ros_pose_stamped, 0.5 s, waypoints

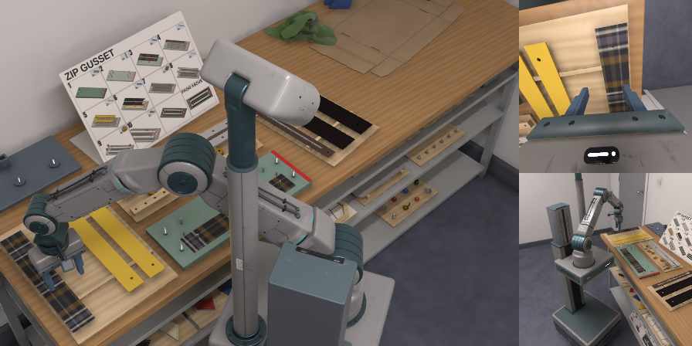R -92 588 70, 0 1 -100, -84 54 0, 63. Base. Camera -816 -141 1379, 65 23 -72, 34 -94 0
pose: {position: {x: -0.0921, y: 0.5877, z: 0.0701}, orientation: {x: -0.481, y: 0.877, z: 0.002, w: 0.004}}
gripper: {position: 0.0630}
base: {forward: 0.0000, left: 0.0000, turn_left: 0.000}

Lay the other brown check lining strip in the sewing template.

pose: {position: {x: -0.1117, y: 0.6051, z: 0.0661}, orientation: {x: -0.511, y: 0.860, z: 0.005, w: 0.003}}
